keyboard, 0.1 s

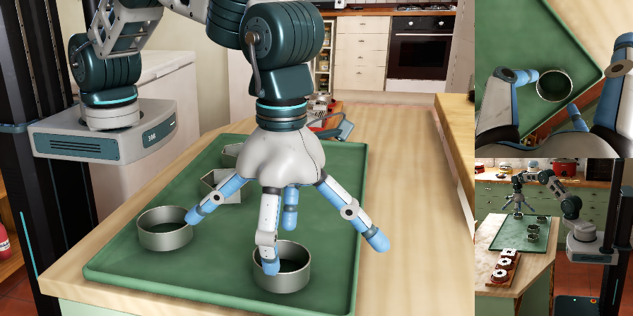R 47 318 490, 0 100 0, -31 0 -95, 82, tips 0 -50 157, 124 0 138, 0 51 158, -124 0 138. Base. Camera 383, -1 38 93, 100 3 0

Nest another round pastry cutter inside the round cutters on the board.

> f7 s1
